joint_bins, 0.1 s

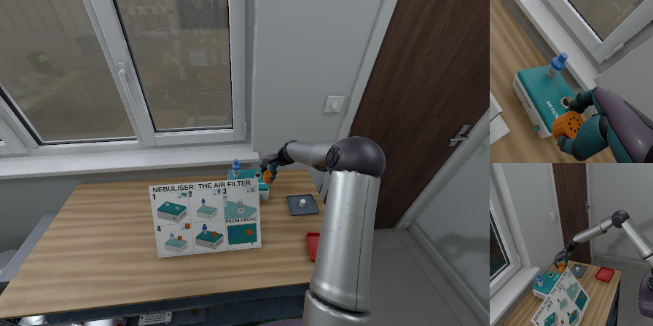R joints 22 50 19 75 14 26 -46, 706 -42 1042, 0 0 -100, 93 38 0, 39, tips 17 20 124, 23 73 125, 6 74 125, -10 43 56, -22 42 51. Torso joints 799. Base. Camera 27 144 1695, 76 -9 -64, -11 -99 0

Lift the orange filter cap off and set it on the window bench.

135 130 132 143 130 110 126 64 128 128 128 128 128 128 128 128 128 128 128 128 128 128 128 128 128 128 128
